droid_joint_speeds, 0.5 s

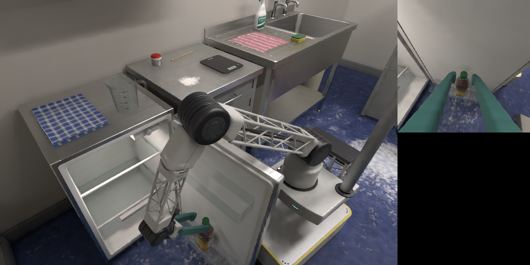R joints 6 54 107 -16 61 -8, 606 -160 216, -65 -18 -74, -27 96 0, 70. Torso joints 232. Camera 999 416 1414, -43 -64 -63, -83 56 0

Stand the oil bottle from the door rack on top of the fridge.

[0.01, 0.01, 0.01, -0.01, -0.02, 0.00, 0.63, 0.000]
